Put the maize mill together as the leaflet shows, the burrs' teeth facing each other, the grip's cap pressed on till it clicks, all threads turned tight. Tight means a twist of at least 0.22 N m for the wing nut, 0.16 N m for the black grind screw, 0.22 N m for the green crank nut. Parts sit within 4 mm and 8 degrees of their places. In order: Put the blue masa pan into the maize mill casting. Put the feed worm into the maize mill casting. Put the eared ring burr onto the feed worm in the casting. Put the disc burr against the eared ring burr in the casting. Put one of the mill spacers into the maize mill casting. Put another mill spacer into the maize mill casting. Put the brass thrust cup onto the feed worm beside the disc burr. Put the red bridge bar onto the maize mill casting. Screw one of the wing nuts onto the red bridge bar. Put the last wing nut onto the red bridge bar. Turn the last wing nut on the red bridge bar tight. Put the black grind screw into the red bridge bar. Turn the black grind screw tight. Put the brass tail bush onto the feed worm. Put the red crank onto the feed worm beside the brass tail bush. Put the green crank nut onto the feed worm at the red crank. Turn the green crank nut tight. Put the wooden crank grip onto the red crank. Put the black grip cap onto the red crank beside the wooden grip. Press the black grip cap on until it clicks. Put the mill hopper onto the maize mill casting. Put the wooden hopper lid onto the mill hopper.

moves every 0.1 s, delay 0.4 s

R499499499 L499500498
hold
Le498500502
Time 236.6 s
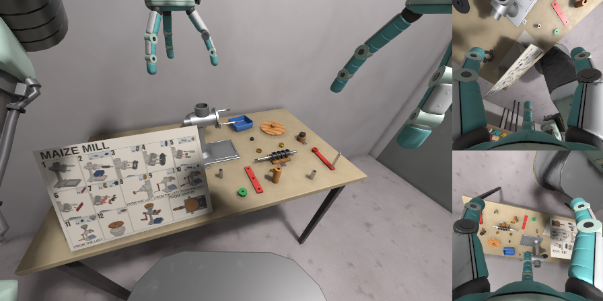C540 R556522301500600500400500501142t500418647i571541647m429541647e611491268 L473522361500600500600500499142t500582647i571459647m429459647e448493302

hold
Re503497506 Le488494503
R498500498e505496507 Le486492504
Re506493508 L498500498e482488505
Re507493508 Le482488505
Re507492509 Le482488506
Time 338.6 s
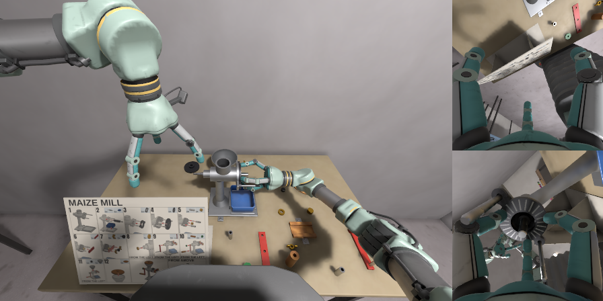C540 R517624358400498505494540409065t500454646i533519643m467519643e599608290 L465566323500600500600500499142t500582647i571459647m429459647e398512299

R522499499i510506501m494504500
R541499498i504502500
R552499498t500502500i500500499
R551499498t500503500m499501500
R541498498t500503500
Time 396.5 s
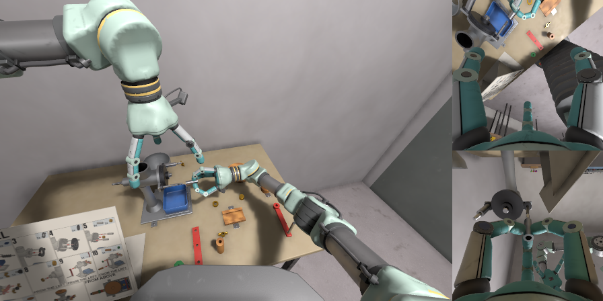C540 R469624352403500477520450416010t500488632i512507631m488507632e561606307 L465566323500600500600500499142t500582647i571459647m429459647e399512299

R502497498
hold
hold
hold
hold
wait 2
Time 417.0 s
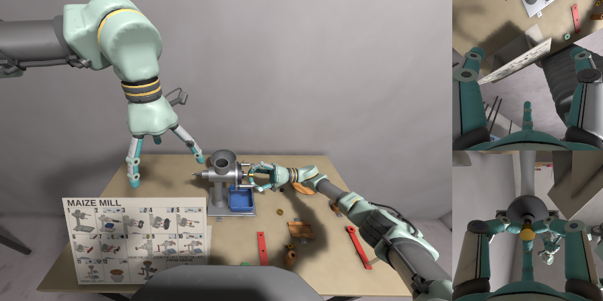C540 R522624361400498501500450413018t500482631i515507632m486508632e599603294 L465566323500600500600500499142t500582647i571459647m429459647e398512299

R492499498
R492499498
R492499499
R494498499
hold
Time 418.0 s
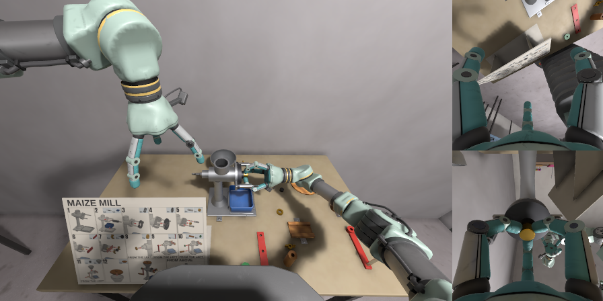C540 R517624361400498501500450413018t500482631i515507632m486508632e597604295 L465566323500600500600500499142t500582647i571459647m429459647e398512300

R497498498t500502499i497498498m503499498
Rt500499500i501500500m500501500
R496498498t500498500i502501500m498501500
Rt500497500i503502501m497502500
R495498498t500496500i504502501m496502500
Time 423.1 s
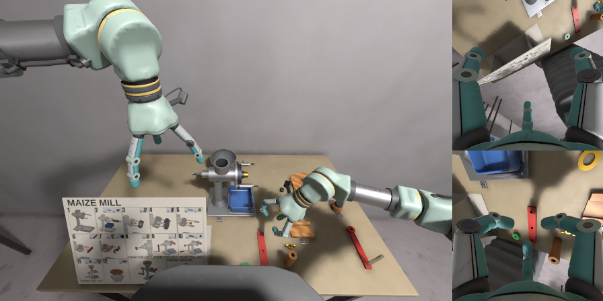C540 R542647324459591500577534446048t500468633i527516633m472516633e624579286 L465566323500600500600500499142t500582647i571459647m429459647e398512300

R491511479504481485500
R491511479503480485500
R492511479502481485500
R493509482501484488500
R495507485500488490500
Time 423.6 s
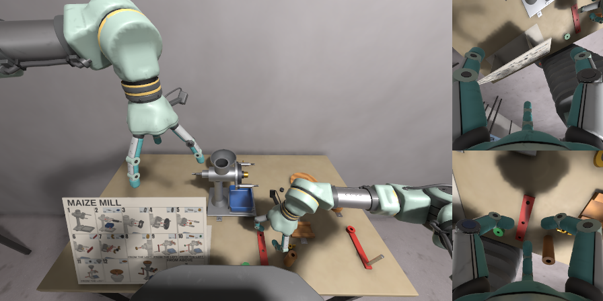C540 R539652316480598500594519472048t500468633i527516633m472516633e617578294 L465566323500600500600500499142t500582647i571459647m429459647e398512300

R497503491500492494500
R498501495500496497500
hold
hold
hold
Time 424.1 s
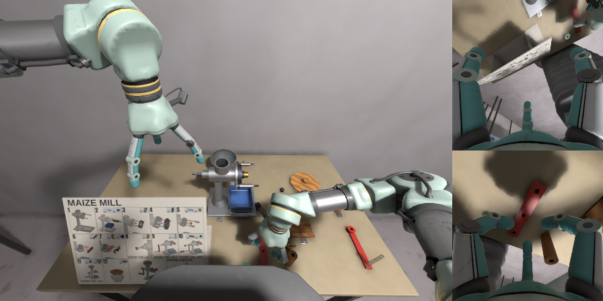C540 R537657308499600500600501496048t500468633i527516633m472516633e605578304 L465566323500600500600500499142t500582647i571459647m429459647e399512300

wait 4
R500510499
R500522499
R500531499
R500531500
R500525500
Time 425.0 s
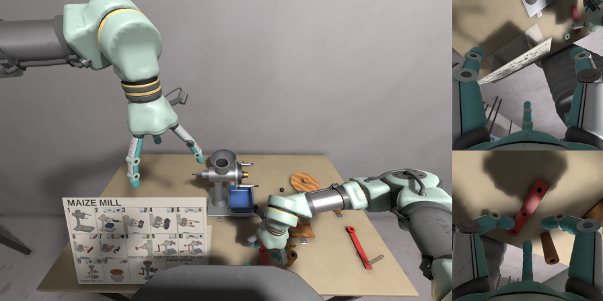C540 R536657308500600500600500498048t500468633i527516633m472516633e603578306 L465566323500600500600500499142t500582647i571459647m429459647e399512300

R500518499
R500510499
hold
hold
hold
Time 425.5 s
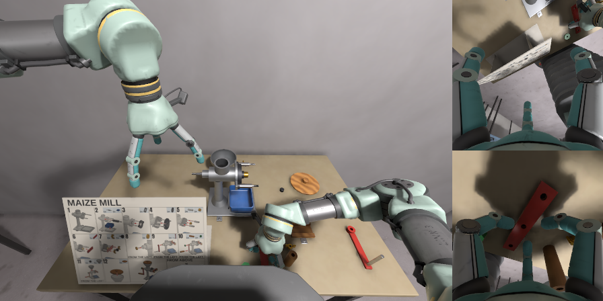C540 R536669308500600500600500498048t500468633i527516633m472516633e602585304 L465566323500600500600500499142t500582647i571459647m429459647e399512300

Rt500504500i496497500m504498500
hold
Rt500504500m504498500
Rt500506500i496498500m504498500
Rt500506500i496498500m504498500
Rt500501500i496498500m504498500
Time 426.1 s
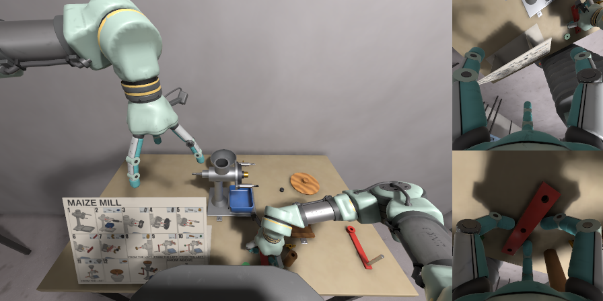C540 R536671308500600500600500498044t500470633i526515632m474515632e601586304 L465566323500600500600500499142t500582647i571459647m429459647e399512300

Rt500499500i501500500m504497500
Rm504497500
Rm504497500
Rm502498500
Rt500506497i492495496m506495496
Rt500512494i485491491m513492491
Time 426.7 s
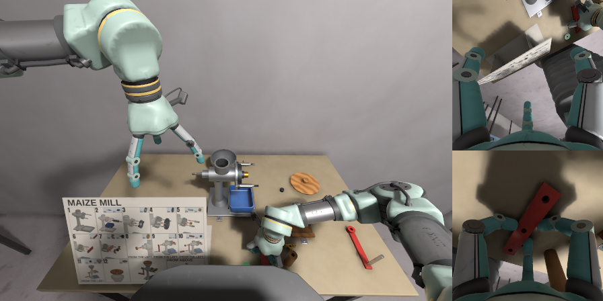C540 R536671308500600500600500498034t500473633i521513633m479513633e601586304 L465566323500600500600500499142t500582647i571459647m429459647e399512300

Rt500516491i481489487m518489486
Ri487490490m514489488
Rt500518491i492489494m509487492
Rt500517491i497489497m504487495
Ri498488498m502486496
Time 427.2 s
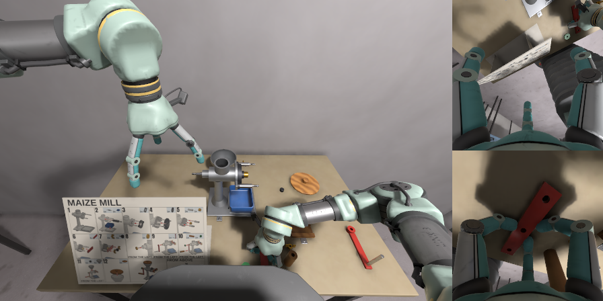C540 R536671308500600500600500498028t500474632i517512630m485511631e601586304 L465566323500600500600500499142t500582647i571459647m429459647e399512300

hold
Rt500518489i499488496m502485494
hold
R500498499t500518488i500487496m501485494
R500486499
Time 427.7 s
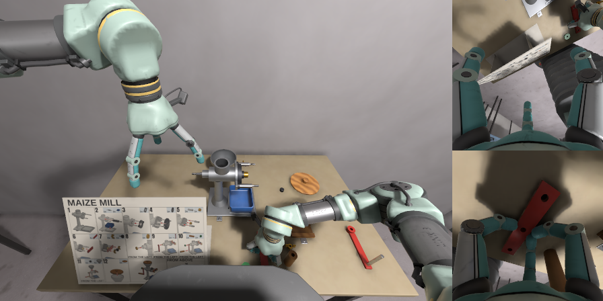C540 R536671308500600500600500498019t500474633i509511628m493511628e601586304 L465566323500600500600500499142t500582647i571459647m429459647e399512300

R500471500500500502500i501487497m500484495
R501455507501500507500
R503446513500500512500
R504447520500500518500t500519487i502487497m499484494
R505451524500500522500
R506456526500500524500i503487497m498483495
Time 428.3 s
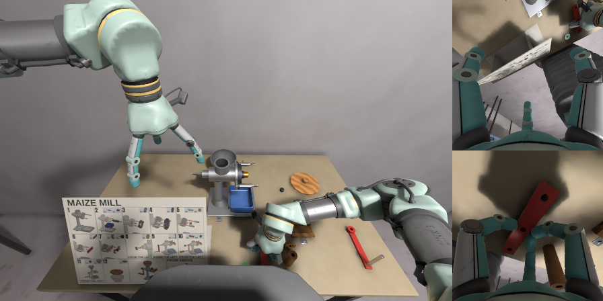C540 R536666308499600500600501498019t500473633i509511628m493511629e602584304 L465566323500600500600500499142t500582647i571459647m429459647e399512299

R506458528501500524500
R505461528501500524500
R504464527501500524500
R504467527500500525500
R504469527500500525500
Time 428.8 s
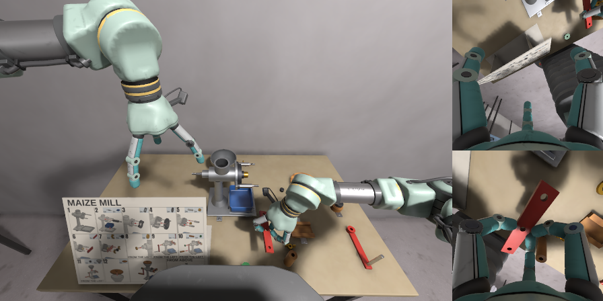C540 R537645317472596500596528498020t500473633i510510630m493510630e617574296 L465566323500600500600500499142t500582647i571459647m429459647e398512300

R504472527500501525500t500520486i502486496m498484495
R504475527501501524500
R504479527501501524500
R503482527501500524500
R503487527501500525500
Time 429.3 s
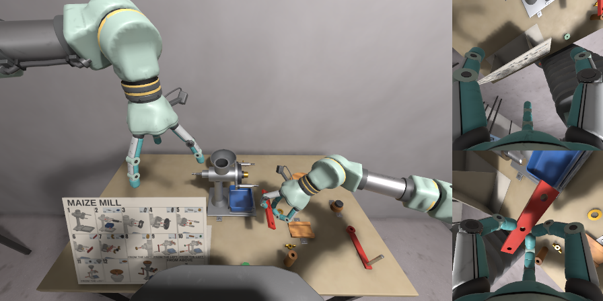C540 R538631330440580500580560499020t500473633i510510630m493510630e626572285 L465566323500600500600500499142t500582647i571459647m429459647e398512300

R502491527501500525500
R503497526501500525500
R502502526501500524500
R502506526501500524500
R501508527501500524500
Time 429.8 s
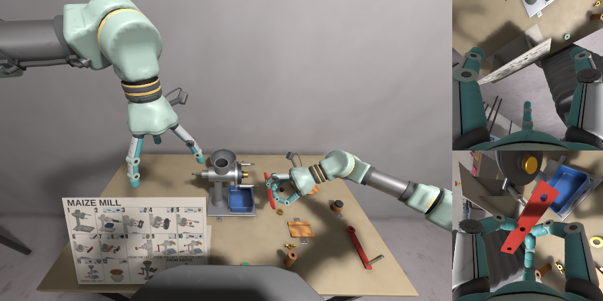C540 R539623342416554501554584499020t500473633i510510630m493510630e627579282 L465566323500600500600500499142t500582647i571459647m429459647e398512300

R500508527501500524500
R496507526501500523500
R487505520501500518500
R478503512500500512500t500520485i503486497
R480501504
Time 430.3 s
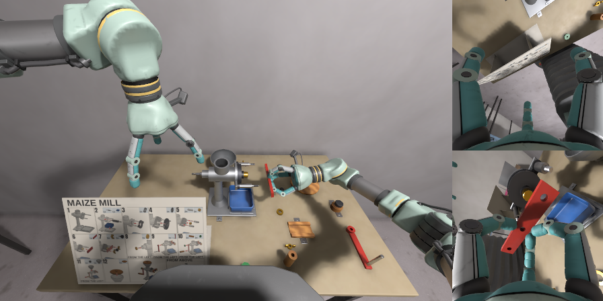C540 R540624354402521501521598500020t500473633i510510630m493510630e618592286 L465566323500600500600500499142t500582647i571459647m429459647e398512300

R488499500
hold
hold
hold
hold
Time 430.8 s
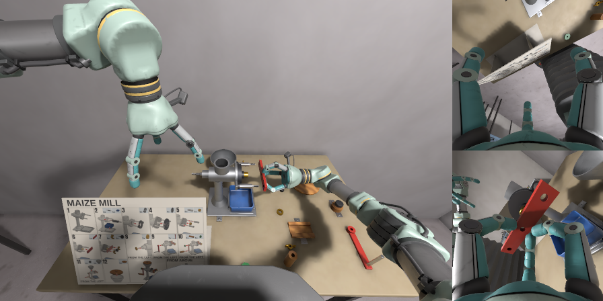C540 R535626360400500501500600500020t500473633i510510630m493510630e603601293 L465566323500600500600500499142t500582647i571459647m429459647e399512299

hold
hold
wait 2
R499498498501500499500
R499498499501500498500
R498498499500500497500
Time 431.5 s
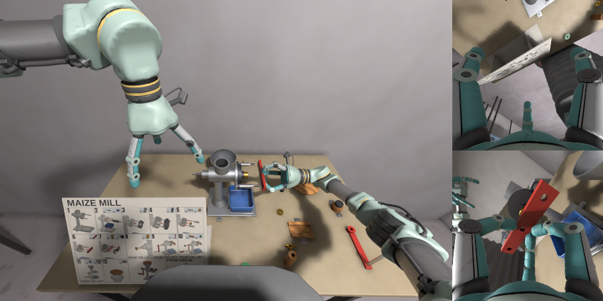C540 R534626361400500501500600500020t500473632i510510630m493510630e602601294 L465566323500600500600500499142t500582647i571459647m429459647e398512299

hold
R498497498500500498500
R498497498500500498500
R499497498500500497500
R499498498500500497500
R499498498500500497500
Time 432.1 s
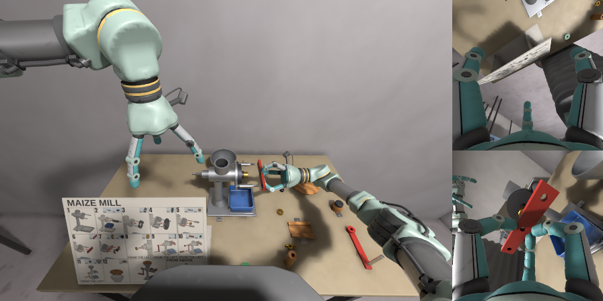C540 R534626361400503501503600500020t500473632i510510630m493510630e603601294 L465566323500600500600500499142t500582647i571459647m429459647e398512299

R498498498
R498498499500500497500
hold
R499498498501500497500
R498498498
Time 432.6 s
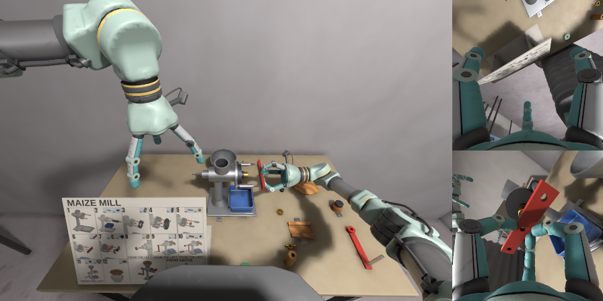C540 R534626361400506501506600500020t500473632i510510630m493510630e604600293 L465566323500600500600500499142t500582647i571459647m429459647e398512299

R496497498
R494497499
R493497499
R492498499
R493498498
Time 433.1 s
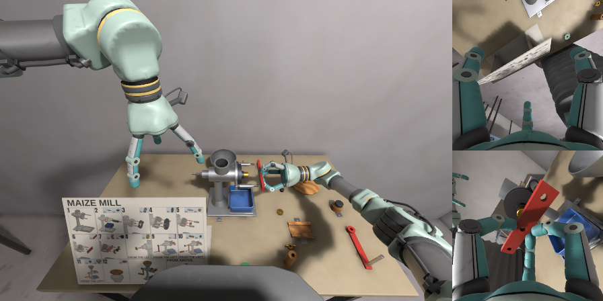C540 R533626361400510501510600500020t500473632i510510630m493510630e605599293 L465566323500600500600500499142t500582647i571459647m429459647e398512299

R493498498
R493498498
R493498499
R493498499
R493498499
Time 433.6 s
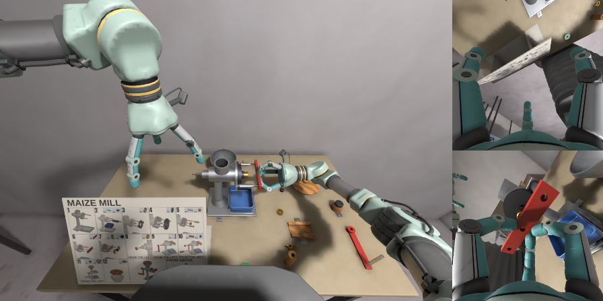C540 R531626361400510501510600500020t500473632i510510630m493510630e604599294 L465566323500600500600500499142t500582647i571459647m429459647e398512299

R492498498
R492498498
R492498498
R493498499
R493498499
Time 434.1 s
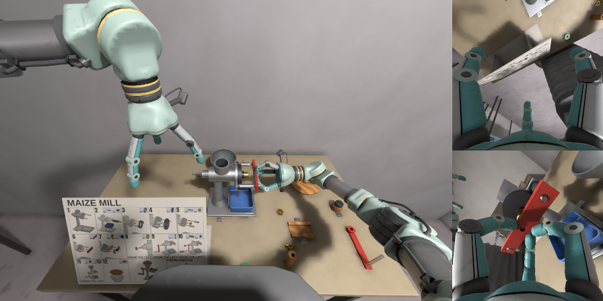C540 R528626361400510501510600500020t500473632i510510630m493510630e604600294 L465566323500600500600500499142t500582647i571459647m429459647e398512299

R494498499
hold
hold
Rt500516490i500492498m500490497
R497498498t500506497i500497499m500497499
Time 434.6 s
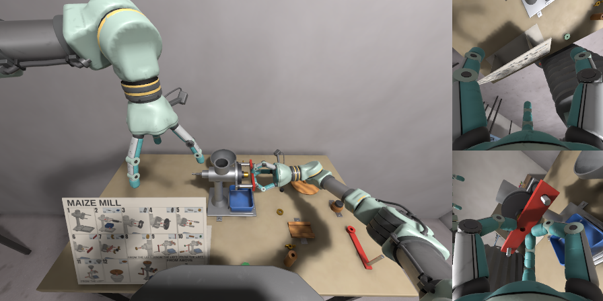C540 R525626361400510501510600500020t500473632i510510630m493510630e602600294 L465566323500600500600500499142t500582647i571459647m429459647e398512299

Rt500499501i501500500m499500500
R496498498t500498503i502501500m498501500
Rt500497504i503501500m496501500
R498499498t500494508i505502501m495502501
R511499498t500494507i516506502m484506502e503494502
R525499498t500495503i518506502m479508502e507491500
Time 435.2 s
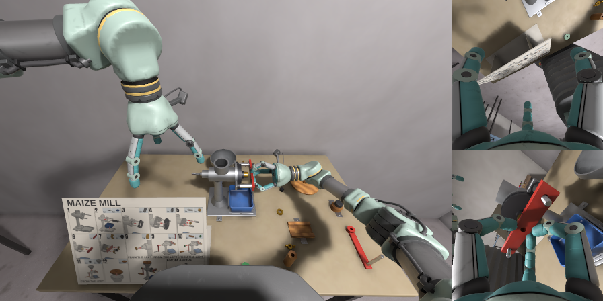C540 R524626361400510501510600500021t500473632i510511630m493511630e602601294 L465566323500600500600500499142t500582647i571459647m429459647e398512299

R537498499t500496499i514504502m483504502
R536498498t500501495i505501501m492501501
R525499498t500503494i500499501m499498501
R512499498t500504494
hold
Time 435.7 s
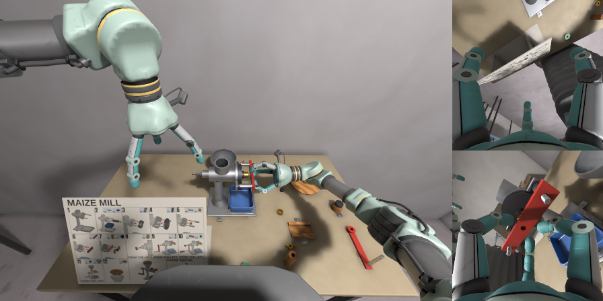C540 R527626361400510501510600500043t500465641i523516631m480516631e604599294 L465566323500600500600500499142t500582647i571459647m429459647e399512299

hold
hold
hold
Rt500498502i502501502m498501502
Rt500489509i511506510m489506510
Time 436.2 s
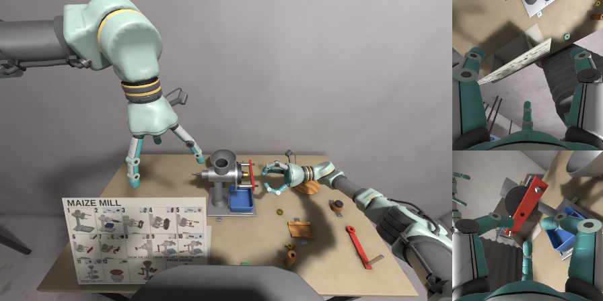C540 R537626361400510501510600500048t500468633i528516633m472516633e606597293 L465566323500600500600500499142t500582647i571459647m429459647e398512300

Rt500471515i527515515m474515515
Rt500460512i535520512m465520512
Rt500462505i531518505m469518505
Rt500477499i519511499m481511499
Rt500490498i509505498m491505498
hold
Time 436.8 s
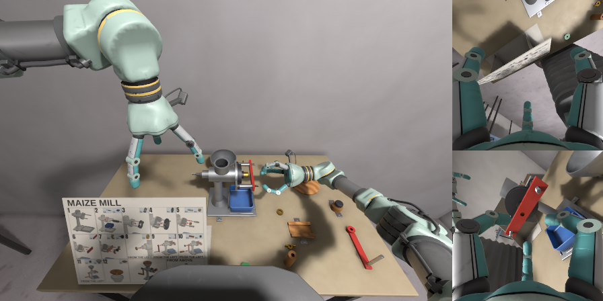C540 R537626361400510501510600500073t500456642i538522642m461522642e606597293 L465566323500600500600500499142t500582647i571459647m429459647e398512300

hold
hold
R505495495495501498500t500512500i492496500m508496500
R512491492490501496500t500513500i489494500m511494500
R521486487484502494500t500511500i490494500m510494500
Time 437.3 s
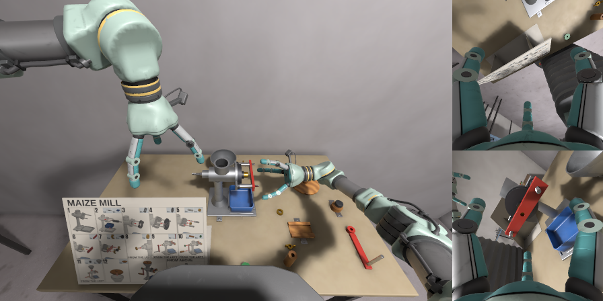C540 R537626361400510501510600500142t500419647i570540647m430540647e606597293 L465566323500600500600500499142t500582647i571459647m429459647e398512300

R526484485481503493500t500507500i491494500m509494500
R529483483479504493500t500505500i490494500m510494500
R530482482478504492500t500505500i490494500m510494500
R530482482478505492500t500505500i490494500m510495500
R530482483478505492500t500507500i490494500m510494500
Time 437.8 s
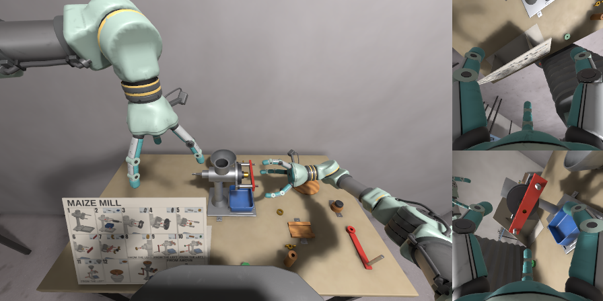C540 R540624359401513501513599491123t500431647i560535647m440535647e611595291 L465566323500600500600500499142t500582647i571459647m429459647e398512299

R529482483478506492500t500508500i490494500m510494500
R529482483478506492500t500508500i490494500m510494500
R529482482478507492500t500509500i490494500m510494500
R529482482478507492500t500509500i489494500m511494500
R529482482478508492500t500508500i489494500m511494500
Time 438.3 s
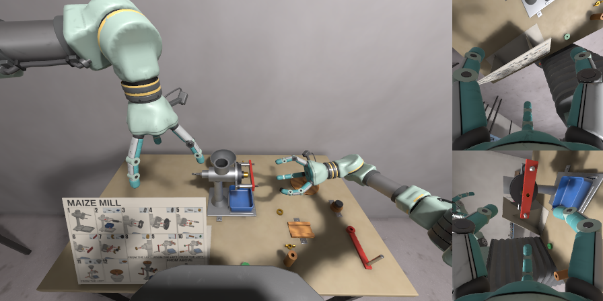C540 R553618352403525502522589459096t500439647i547527647m453527647e623585283 L465566323500600500600500499142t500582647i571459647m429459647e398512300

R529482483479508492500t500511500i489494500m511494500
R529482483479509492500t500512500i490494500m510494500
R529482483480509492500t500512500i495497500m505497500
R529482483480510492500t500513500i496498500m504498500
R529482483480510492500t500504499i498499499m502499499
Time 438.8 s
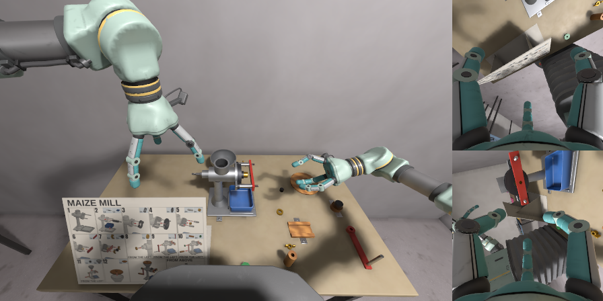C540 R566611345407537501526568431064t500452647i532518647m468518647e632574276 L465566323500600500600500499142t500582647i571459647m429459647e398512300

R529481483480511492500t500507497i490494496m510494496
R529482482480511492500t500504500i499500500m501499500
R529482482480512492500t500506499i494497498m506497498
R529482483481512492500t500512496i488493494m512493494
R529482483481513492500t500502500i503502501m497502501
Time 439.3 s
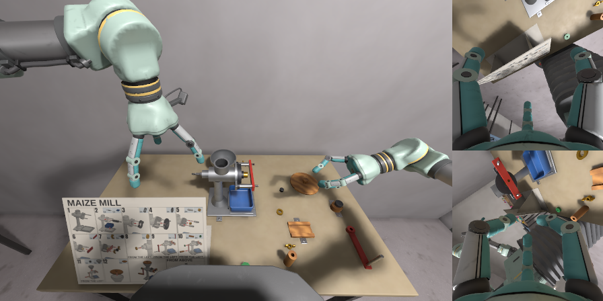C540 R579604338412548502521541411039t500470647i522513647m477513647e638566268 L465566323500600500600500499142t500582647i571459647m429459647e398512300

R528482483482513492500
R528482483482514492500t500495503
R528482483482514492500
R529482483482514492500
R529482483483515492500
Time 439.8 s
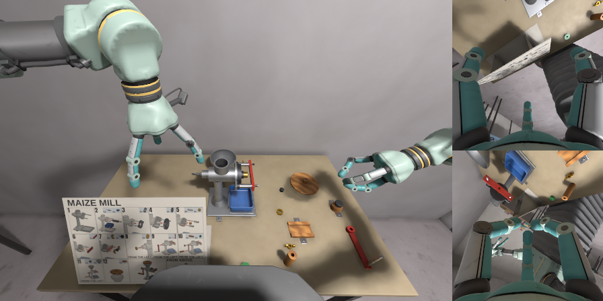C540 R592598332418558501507512401016t500480644i512507642m488507642e641559260 L465566323500600500600500499142t500582647i571459647m429459647e398512300

R529483483484515492500
R527483483484515492500
R523485485486513493500
R518488488489511495500
R510492493
